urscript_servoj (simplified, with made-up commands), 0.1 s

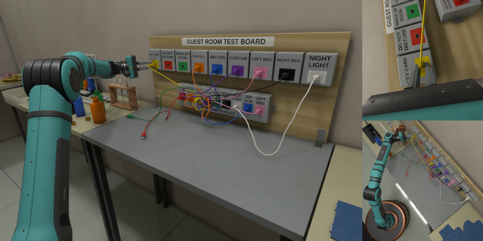R joints -61 31 71 -93 76 12, 704 729 261, 97 -25 0, 1 1 -100, 14. Camera 208 -393 446, 47 79 -39, 85 -53 -5
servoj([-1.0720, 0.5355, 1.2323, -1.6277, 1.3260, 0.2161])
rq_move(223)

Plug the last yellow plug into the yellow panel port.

servoj([-1.0652, 0.5473, 1.2123, -1.6293, 1.3169, 0.2088])
rq_move(255)
